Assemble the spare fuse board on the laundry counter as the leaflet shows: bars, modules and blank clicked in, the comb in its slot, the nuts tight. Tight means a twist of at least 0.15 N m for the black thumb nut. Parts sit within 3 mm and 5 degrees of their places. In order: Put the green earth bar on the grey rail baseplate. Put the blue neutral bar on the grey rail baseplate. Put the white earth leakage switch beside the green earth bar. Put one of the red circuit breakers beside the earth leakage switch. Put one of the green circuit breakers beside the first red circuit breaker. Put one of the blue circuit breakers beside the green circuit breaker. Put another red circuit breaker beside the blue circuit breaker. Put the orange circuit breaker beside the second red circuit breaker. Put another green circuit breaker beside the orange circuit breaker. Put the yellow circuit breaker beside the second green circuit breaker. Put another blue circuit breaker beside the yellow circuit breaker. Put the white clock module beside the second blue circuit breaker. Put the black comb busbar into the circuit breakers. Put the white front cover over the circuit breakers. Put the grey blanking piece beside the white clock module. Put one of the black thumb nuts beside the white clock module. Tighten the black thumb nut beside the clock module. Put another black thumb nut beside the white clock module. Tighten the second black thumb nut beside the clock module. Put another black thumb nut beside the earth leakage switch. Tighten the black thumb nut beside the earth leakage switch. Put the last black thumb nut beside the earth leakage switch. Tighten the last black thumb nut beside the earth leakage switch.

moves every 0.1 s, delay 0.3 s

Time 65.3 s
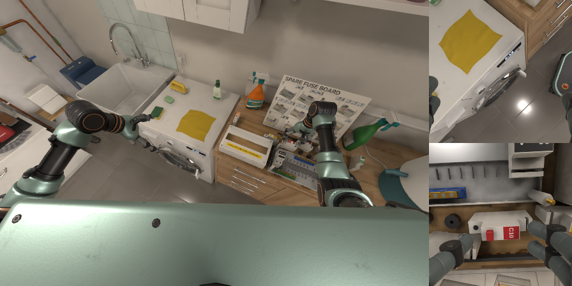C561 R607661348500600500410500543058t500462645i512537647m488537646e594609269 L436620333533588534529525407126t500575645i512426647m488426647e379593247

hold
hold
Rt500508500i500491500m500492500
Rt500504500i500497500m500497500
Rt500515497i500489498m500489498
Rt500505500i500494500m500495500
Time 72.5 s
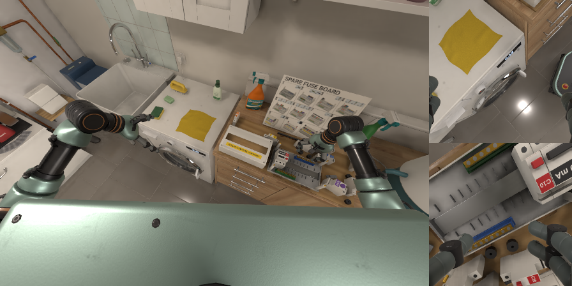C561 R616654325501600500432500573058t500462645i512537647m488537646e615602245 L436620333533588534529525407126t500575645i512426647m488426647e379593248

R530499501500449499500
R529499501500450499500
R529499500500451500500
R529499500500450500500
R528499501501451500500
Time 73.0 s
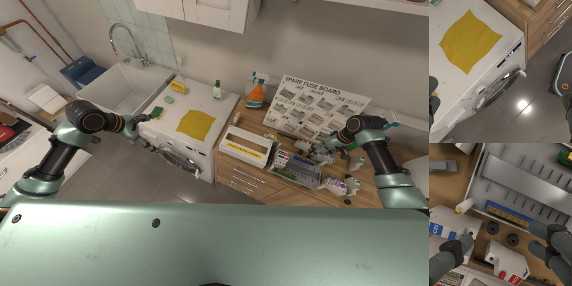C561 R632654326500600500401500490058t500462645i512537647m488537646e621594246 L436620333533588534529525407126t500575645i512426647m488426647e379593248

R523499500501461499500
R515499500500474499500
R507499499500486499500
hold
hold
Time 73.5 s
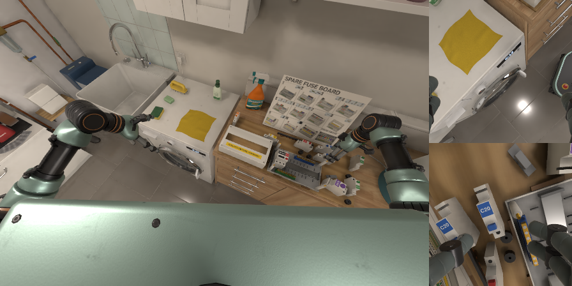C561 R646654326500600500437500422058t500462645i512537647m488537646e624591249 L436620333533588534529525407126t500575645i512426647m488426647e379593248

R499498499500500500500
R500499499
B500498500
B499488500
B497474500
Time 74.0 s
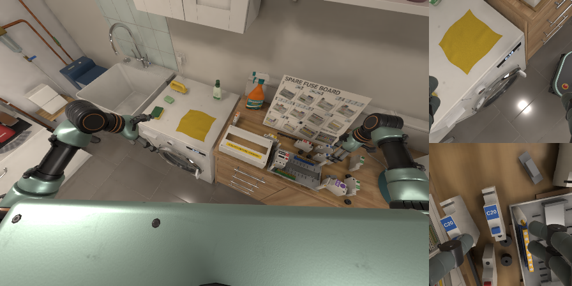C561 R647654326500600500444500417058t500462645i512537647m488537646e624590250 L436620333533588534529525407126t500575645i512426647m488426647e379593248

B496459501
B495448501
B494441501
B493440501
B494443501
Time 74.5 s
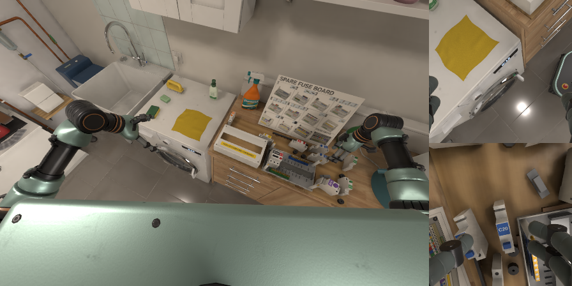C561 R649653326501600500444500417058t500462645i512537647m488537646e624591250 L437621333534588534529524407126t500575645i512426647m488426647e379593248

B496453501
B497466500
B498482500
hold
hold
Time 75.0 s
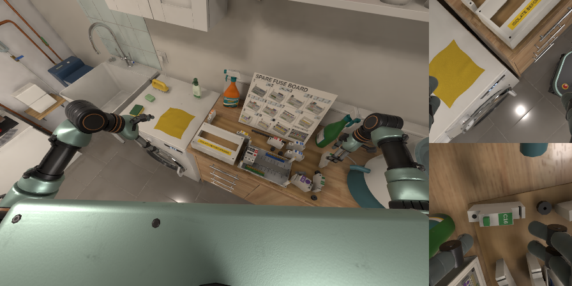C561 R646655327499600500444499417058t500462645i512537647m488537646e619591251 L435620333533588534529525408126t500575645i512426647m488426647e374593248

hold
hold
hold
hold
hold
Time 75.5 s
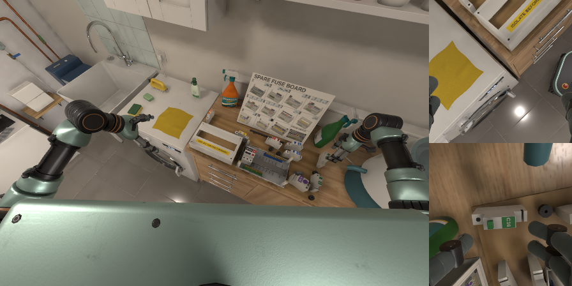C561 R648654326500600500444500417058t500462645i512537647m488537646e625591250 L436621333534588534529524407126t500575645i512426647m488426647e380593247

hold
hold
R498504499
R499512498500499500500
R499521498
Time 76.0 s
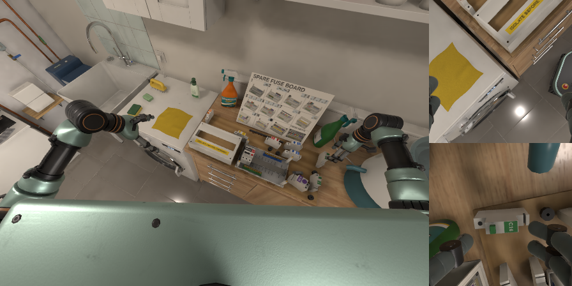C561 R647654326500600500444500417058t500462645i512537647m488537646e623591250 L436620333533588534529525407126t500575645i512426647m488426647e378593248

R500525498501499500500
R499520499
R499511499
R499504499
hold
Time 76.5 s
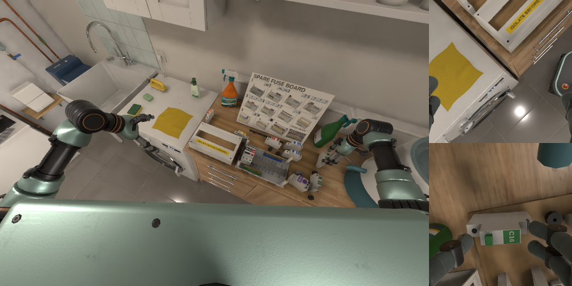C561 R647663326500600500445500417058t500462645i512537647m488537646e621594251 L436620333533588534529525407126t500575645i512426647m488426647e379593248

hold
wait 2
Rt500508500i500492500m500492500
Rt500503500i500497500m500498500
Rt500515497i500489498m500489498
Rt500505500i500495500m500495500
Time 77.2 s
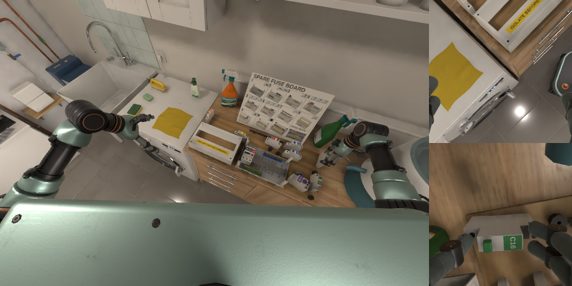C561 R647665326500600501445500417058t500462645i512537647m488537646e620595252 L436620333533588534529525407126t500575645i512426647m488426647e379593248

Rt500504500i500495500
Rt500502500i500498500
Rt500515496i500489498m500490498
Rt500525491i500481495m500482495
R499498499t500525490i500480494m500482494
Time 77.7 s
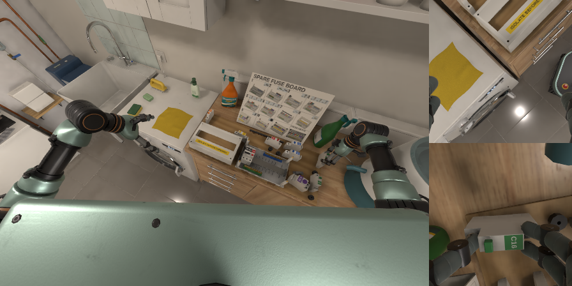C561 R647665326500600501445500417042t500471645i512530647m488529646e620595252 L436620333533588534529525407126t500575645i512426647m488426647e379593248

R499495498t500522492i500478494m500489497
R496489497500505500500t500516495i500481496m500501501
R491482497500514500500t500511497i500484497m500506503
R483479495500525500500t500508498i500485497m500507502
R475479493500536500500t500505499i500487497m500507502
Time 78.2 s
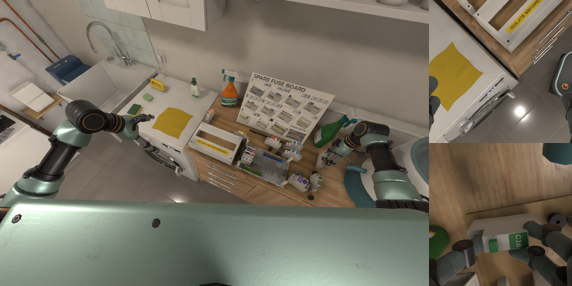C561 R646663326500600500443500418031t500477644i512533647m488517644e620595251 L436620333533588534529525407126t500575645i512426647m488426647e379593247

R470479491500543500500t500502500i500489498m500509502
R468480491500546501500t500501500i500490498m500509502
R469482491500545501500t500501500i500491498m500506501
R470482492500545501500m500503501
R469482492500546501500t500504499i500488497m500499500
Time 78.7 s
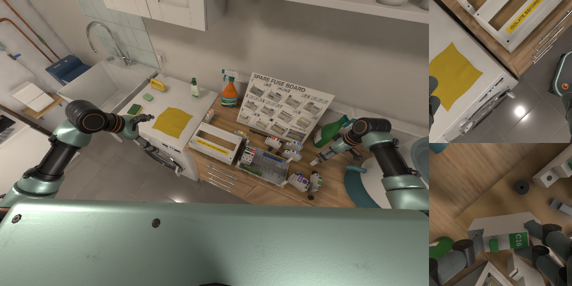C561 R636654323501600501408501461035t500476645i512533647m488523646e624592245 L436620333533588534529525407126t500575645i512426647m488426647e379593248

R469482491500547501500t500505499i500487498m500498500
R469483491500547501500i500488498
R468484491500547501500i500492498m500501500
R467488491500549501500t500505498i500493498m500502500
R465492490500552501500t500504499i500494499m500503501
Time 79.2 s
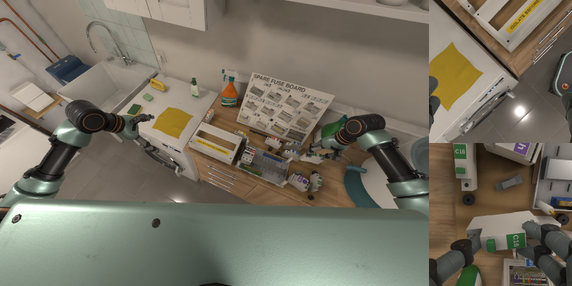C561 R620646319501600501408501540037t500474646i512530647m488524646e627588240 L436620333533588534529525407126t500575645i512426647m488426647e379594248

R465496490500552501500t500503499
R464498490500553501500t500505499i500490498m500501500
R465499490500552500500i500489498m500499500
R467499491500550500500t500506499
R472499492500542501500i500492499
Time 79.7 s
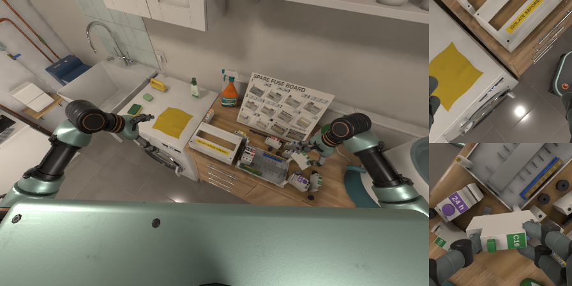C561 R602641315501600501475499597038t500474645i512531647m488525647e623594239 L436620333533588534529525407126t500575645i512426647m488426647e379594248

R481499494500529501500t500505499m500501500
R490499496500516500500t500504499i500493499m500502500
R496499498500507500500t500503499i500494499
Rt500502499m500502500
Rm500502500
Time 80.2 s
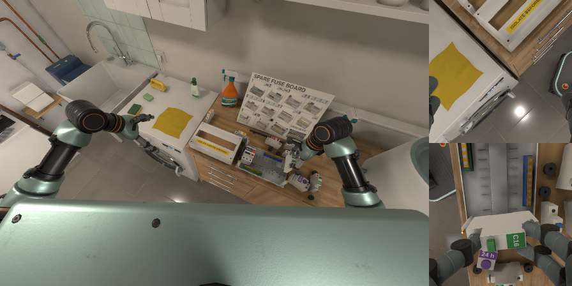C561 R588641312501600500545499589037t500474646i512531647m488525647e609607239 L436620333533588534529525407126t500575645i512426647m488426647e379594248

Rt500503499
Rt500506499i500490498m500499500 B502503500
Rt500507498i500489497 B506514499
Rt500507498m500498499 B513529498
Ri500491498m500499500 B520542498
Ri500492498 B524549498
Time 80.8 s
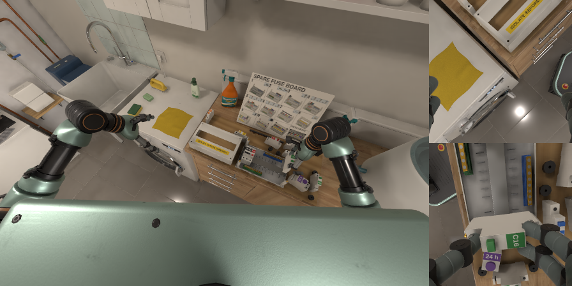C561 R587642312501600500548499588038t500473645i512531647m488525646e607609239 L436620333533588534529525408126t500575645i512426647m488426647e379594248

Rm500501500 B524552498
R498499502500500499500t500506499 B522548498
Ri500490498m500499500 B518539498
Rt500507499i500489498 B512524499
R508500494t500507498
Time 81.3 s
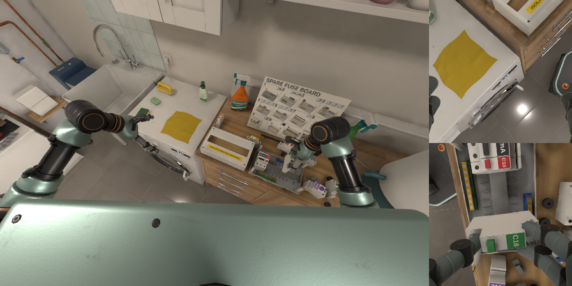C561 R587641312501600500548499588037t500474645i512531647m488525646e607609239 L436621333533588534529524407126t500575645i512426647m488426647e379593247

Ri500491498
Rt500505498i500492498m500501500
Rt500504499i500493499
hold
Rt500506499i500490498
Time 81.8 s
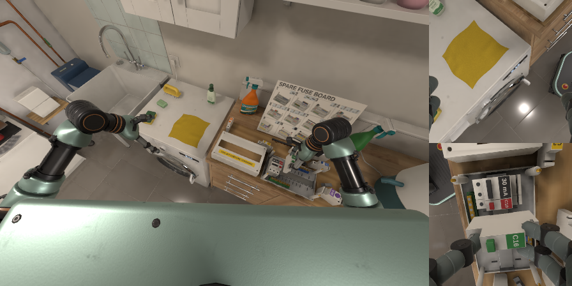C561 R589641311502600500548499588037t500474645i512530647m488525646e609608237 L437620332534588534529525407126t500575645i512426647m488426647e380594247

Rm500499500
hold
Ri500492498
Rt500505498m500501500
Rt500504499i500493499
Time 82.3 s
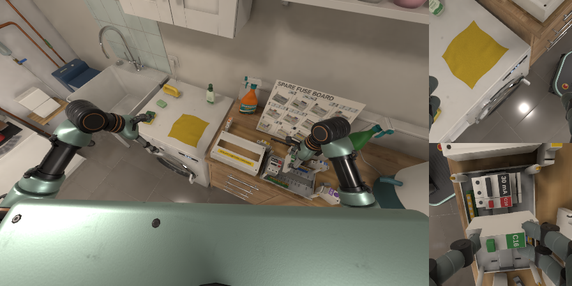C561 R588641312502600500548499588037t500473646i512531647m488525646e608609238 L436621333534588534529524407126t500575645i512426647m488426647e380594247

Rm500502500
Rt500505499i500491498m500501500
Rt500506499i500490498m500499500
Rt500506498
Ri500491498
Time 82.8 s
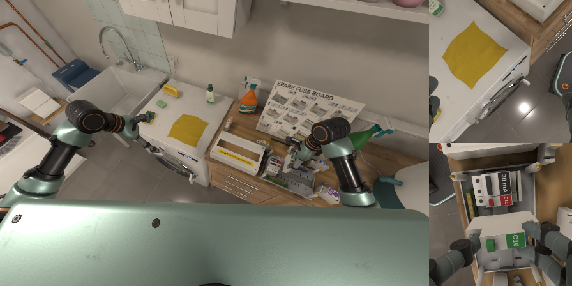C561 R588641312501600501548499588038t500473645i512531647m488525646e607609239 L436620333533588534529525407126t500575645i512426647m488426647e379594248

R500502498i500492498m500501500
R498507498500501500500
R497518499i500490498m500501500
R496530499500501499500t500507499i500489498m500498500
R496535499500501499500t500508498i500488497
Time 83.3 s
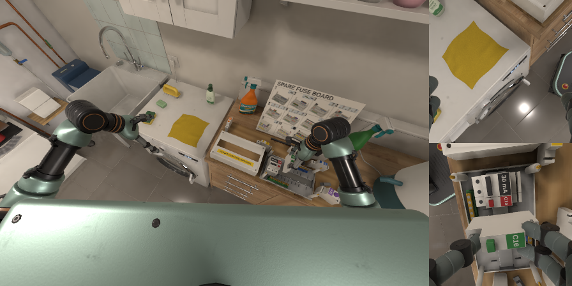C561 R588642312501600501548499588037t500473645i512530647m488525646e607609239 L436620333533588534529525407126t500575645i512426647m488426647e379593248

R497533499
R499527499t500507498i500491498m500499500
R500521499500500500500t500506499m500501500
R501516499t500505499i500492499
R500514499i500493499
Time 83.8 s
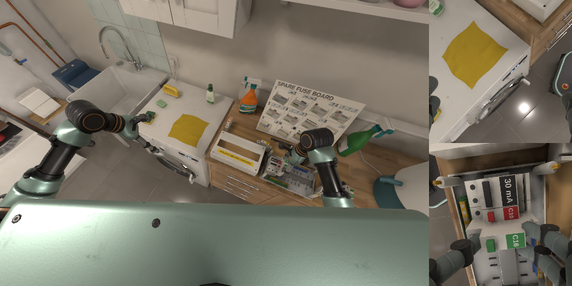C561 R586656312502600500549499587037t500474645i512530647m488524646e596615235 L436620333533588534529525407126t500575645i512426647m488426647e379594248

R500512499
R500511498t500504499
R501511499t500506499i500492499m500497499
R501511499t500508499i500490499m500495499
R501508499t500510498i500487498m500493498
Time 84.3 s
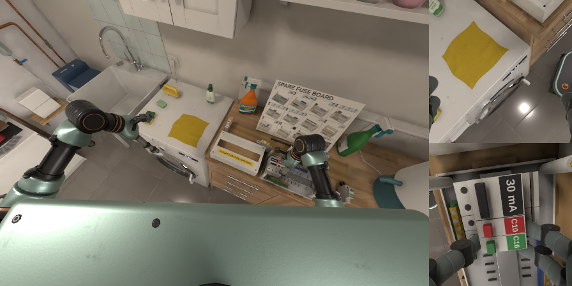C561 R586664312502600500549499587037t500474645i512531647m488525646e592617234 L436620333533588534529525408126t500575645i512426647m488426647e379594248

R501503499t500511497i500486498m500493498
R501499499
R501495499t500509497i500488498m500497499
R501493499t500508498m500499500
R500494499t500507498i500490498m500501500
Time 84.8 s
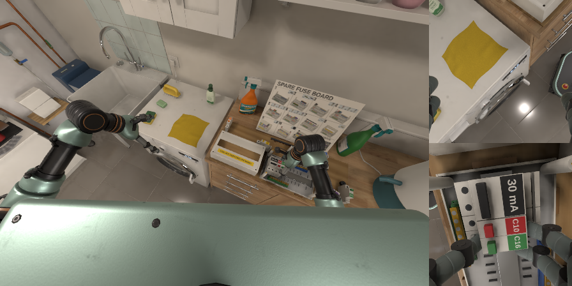C561 R586664312502600500549499587035t500475645i512531646m488522645e593617234 L436620334533588534529525408126t500575645i512426647m488426647e380594248

Ri500491499m500502501
Rt500506499m500503501
Ri500492499
R500497499t500503499i500496499m500501500
R500499499t500500499i500500499m500499500
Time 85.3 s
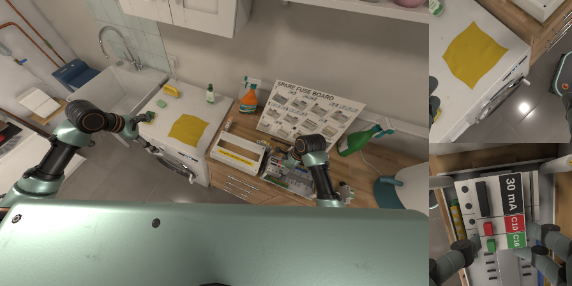C561 R586663311502600500550499587035t500474645i512531647m488521645e593617233 L436620333533588534529525407126t500575645i512426647m488426647e379593248

Rt500498500i500501500m500500499
Rt500497500i500503500m500502500
R500494499t500496500i500504500m500504500
R500486499t500492500i500507500m500512501
R500480499t500492500i500505499m500516500
R500477499t500494500i500501499m500512500
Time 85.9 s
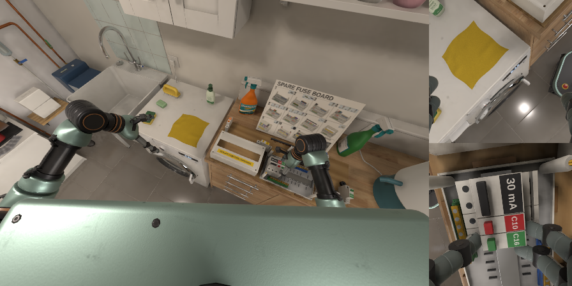C561 R586663312502600500549499587040t500471645i512534647m488523646e593617233 L436620333533588534529525407126t500575645i512426647m488426647e379594248

R504481500500503500500m500505500
R512490503500507500500
R525497507500516501500t500499500
R541500512500526501500
R555500517501535501500
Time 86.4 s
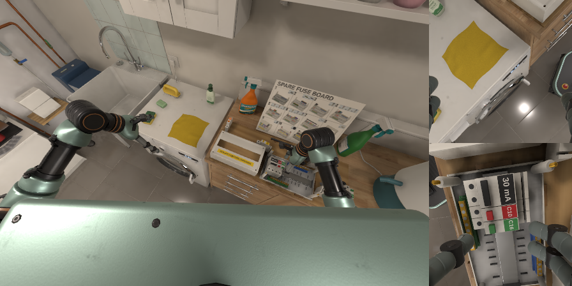C561 R587654312502600500552499586058t500463645i512538646m488537646e598614235 L436620333533588534529525407126t500575645i512426647m488426647e379594248

R562500519501540501500
R565499520501542500500
R564499520501542500500
R563498520501541500500
R559498518501539500500
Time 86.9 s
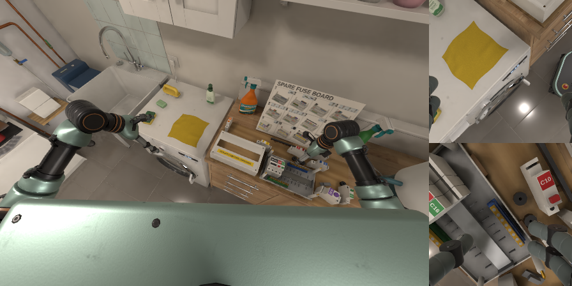C561 R611654320501600499589500546058t500462645i512538646m488537646e615601240 L436620333533588534529525407126t500575645i512426647m488426647e379593248

R547499515501531500500
R531500509500521499500
R517500504500511499500
R506499501
hold
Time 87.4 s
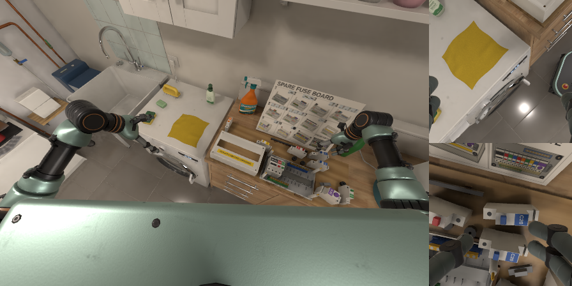C561 R641653329499600500598501482058t500462645i512538646m488537646e621593251 L436620333533588534529525407126t500575645i512426647m488426647e379593248

hold
R499499499500500500500
hold
hold
hold
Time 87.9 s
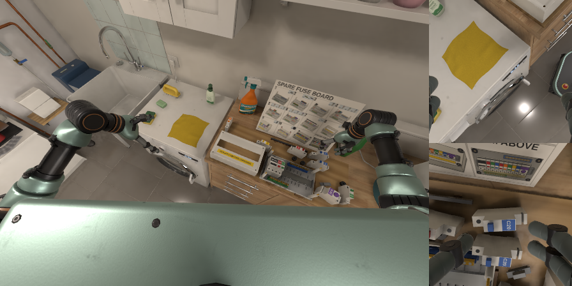C561 R644654330500600500597500475058t500462645i512538646m488537646e621593254 L436620333533588534529525407126t500575645i512426647m488426647e379593248

hold
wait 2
R499505498
R499512498
R498521498
R499525498
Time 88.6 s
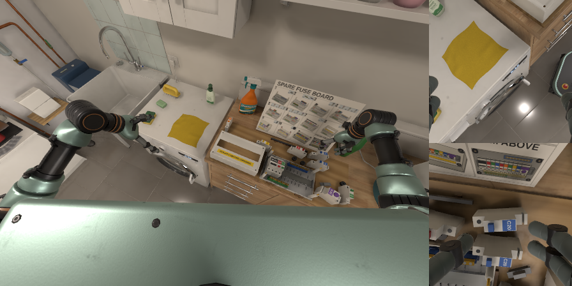C561 R644654330500600500597500475058t500462645i512538646m488537646e621593254 L436620333533588534529525407126t500575645i512426647m488426647e379593248

R499520499501500499500
R500512499
hold
R499501499500500500500
R499499499
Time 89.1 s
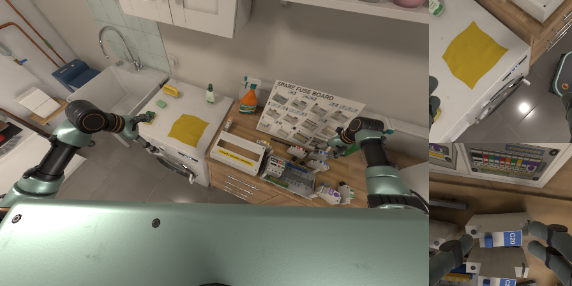C561 R643664330500600500597500475058t500462645i512538646m488537646e617597255 L436620333533588534529525407126t500575645i512426647m488426647e379593247

hold
Rt500504500i500496500m500496500
R501499499t500511500i500488500m500489500
Rt500508499i500494500m500494500
Rt500502500i500498500m500498500
R500498499t500502500i500498500m500499500
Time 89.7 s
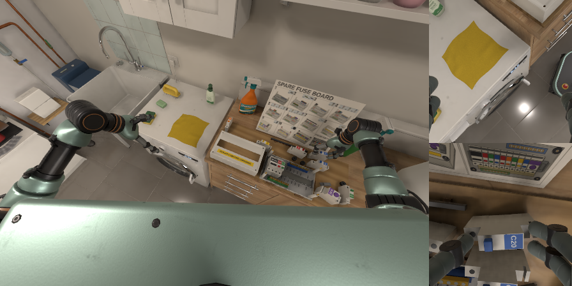C561 R643665330500600500597500475057t500463645i512537646m488536646e617598255 L436620333533588534529525407126t500575645i512426647m488426647e379593248

Rt500514497i500488498m500489498
Rt500527491i500479495m500480495
Rt500530487i500475492m500478493
R500498499t500523491i500477493m500490497
R500490498t500519493i500478494m500501501
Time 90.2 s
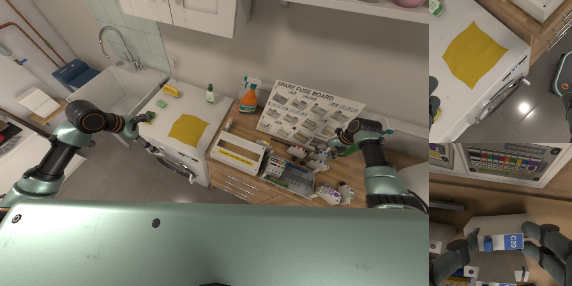C561 R644665330500600500597500475040t500471645i512529646m488528646e617597255 L436620333533588534529525407126t500575645i512426647m488426647e379593248

R498479498500498501500t500512497i500481496m500510504
R487463494500491501500t500507499i500484497m500511504
R474451489500482500500t500504500i500485497m500511503
R457453482500470499500t500502500i500487498
R441461476500459500500t500501500i500490498m500506501
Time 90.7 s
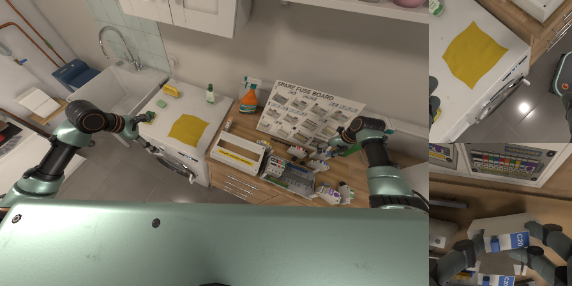C561 R643661330500600500597500476030t500478643i512534647m488515643e618596254 L436620333533588534529525407126t500575645i512426647m488426647e379593247

R430476472500451500500t500501500
R426489470499448500500t500501500i500492499
R429497472499450500500t500502499i500492498m500501500
R436499475500455501500t500503499i500491498m500499500
R452499481500466501500t500504499i500490498
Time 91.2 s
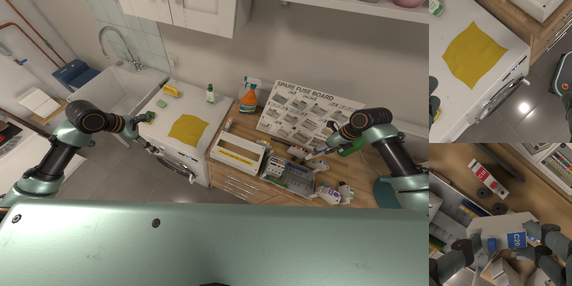C561 R620642321501600501594498533038t500474646i512531647m488525646e627587242 L436620333533588534529525407126t500575645i512426647m488426647e379593248

R467499486500477500500t500507498i500489498m500499500
R485499493499489500500m500499500
Ri500492498
R500499500
hold
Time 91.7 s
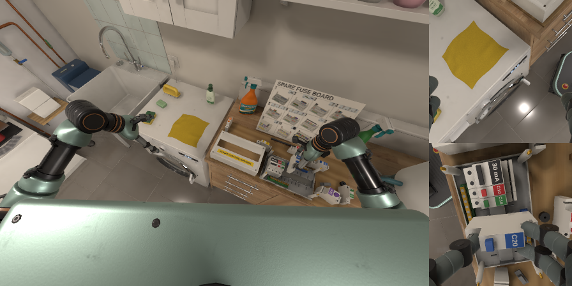C561 R592641310501600502551498586038t500472646i512530647m488525646e616602236 L436620333533588534529525407126t500575645i512426647m488426647e379594248

R500499499t500506498
R500500498t500506499i500491498
R500504498i500490498
R500511498i500489498
R500523499i500491498
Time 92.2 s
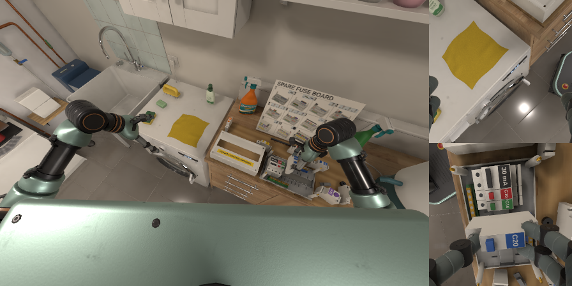C561 R590641310501600501548499588038t500473645i512530647m488525646e613604237 L436620333533588534529525407126t500575645i512426647m488426647e379594248

R500534499501500499500i500492498m500501500
R500537499t500505498
R500533499t500505499i500493499
R500525499
R500519499t500506498i500489498m500499500
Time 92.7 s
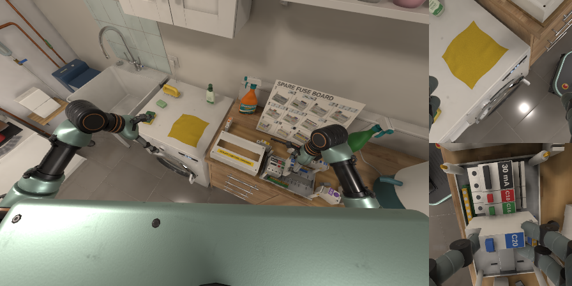C561 R590650310501600501548499588038t500473646i512530647m488525646e607608234 L436620333533588534529525407126t500575645i512426647m488426647e379594248

R501515499
R500514499i500491498
R500511498t500506499
R500512498t500508499i500491499m500496499
Rt500512498i500487498m500493498
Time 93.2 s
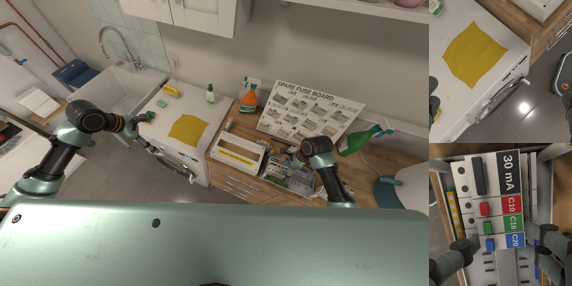C561 R590664310502600501548498588037t500473645i512530647m488525646e600613231 L436620333533588534529525407126t500575645i512426647m488426647e379594248

Rt500513497i500485498m500492498
R502506500
R502501500t500512498i500485498m500496499
R501497499t500510498i500487498m500498499
R501495499t500509498i500488498m500501500
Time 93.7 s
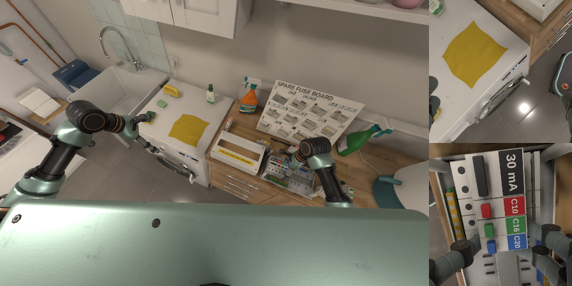C561 R591665311502600502548498588035t500474644i512531646m488521645e600614232 L436620334534588534529525408126t500575645i512426647m488426647e380594249

R500495499t500507498i500490498m500503500
R500495499t500505499i500492499m500504501
Rt500504499i500493499m500505501
Rt500503499i500493499
Rt500502499i500495499m500502500
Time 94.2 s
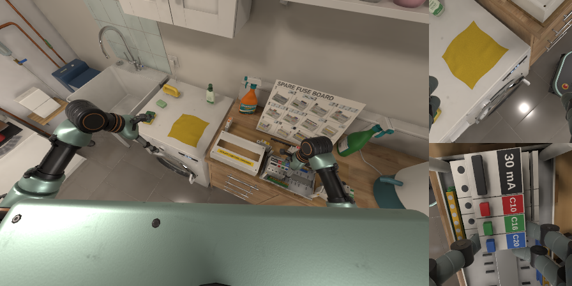C561 R590664310502600501548498588034t500474645i512531647m488520645e600613230 L436620333533588534529525407126t500575645i512426647m488426647e379594248

R500499499t500501500i500498500m500499500
R500500499t500499500i500501500
Rt500499500i500502500m500501500
R500499499t500497500i500504500m500503500
R500491499t500496500i500505500m500504500
R500482499t500491500i500507499m500513500
R501474500500499500500i500503499m500515500
